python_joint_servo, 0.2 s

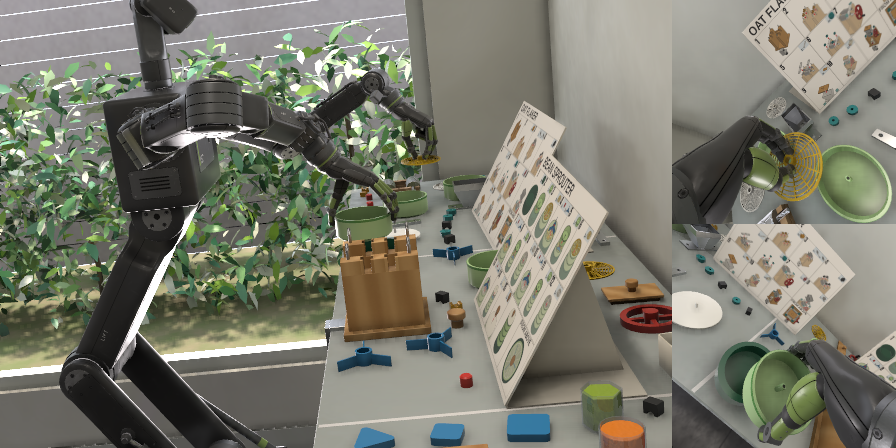R joints 114 53 -123 129 55 -58 79, 446 -172 128, -1 0 -100, 99 17 -1, 96, tips 16 -16 120, 21 110 121, 4 109 125, -12 105 122, -28 103 103. L joints 49 46 -23 86 54 -82 4, 586 357 142, -1 0 -100, -98 18 1, 10, tips 14 -33 124, 24 -58 126, 6 -56 125, -10 -43 56, -22 -42 51. Torso joints 447. Base. Camera 541 -1904 583, -8 96 -26, 99 5 -13
right.servo_j([1.993, 0.923, -2.141, 2.246, 0.959, -1.006, 1.372])
right.gripper.move(0.096)
right.move_thumb(0.016, -0.016, 0.120)
right.move_index(0.021, 0.110, 0.121)
right.move_middle(0.004, 0.109, 0.125)
right.move_ring(-0.012, 0.105, 0.122)
right.move_little(-0.028, 0.103, 0.103)
left.servo_j([0.862, 0.799, -0.407, 1.498, 0.936, -1.432, 0.069])
left.gripper.move(0.010)
left.move_thumb(0.014, -0.033, 0.124)
left.move_index(0.024, -0.058, 0.126)
left.move_middle(0.006, -0.056, 0.125)
left.move_ring(-0.010, -0.043, 0.056)
left.move_little(-0.022, -0.042, 0.051)
torso.move(0.447)
base.move(0.000, 0.000, 0.000)

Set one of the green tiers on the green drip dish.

right.servo_j([1.997, 0.926, -2.140, 2.254, 0.957, -1.010, 1.376])
right.gripper.move(0.095)
right.move_thumb(0.014, -0.009, 0.122)
right.move_index(0.020, 0.103, 0.124)
right.move_middle(0.004, 0.102, 0.126)
right.move_ring(-0.011, 0.100, 0.123)
left.servo_j([0.858, 0.804, -0.404, 1.508, 0.938, -1.434, 0.073])
left.gripper.move(0.000)
left.move_thumb(0.016, -0.047, 0.119)
left.move_index(0.022, -0.050, 0.123)
left.move_middle(0.006, -0.051, 0.123)
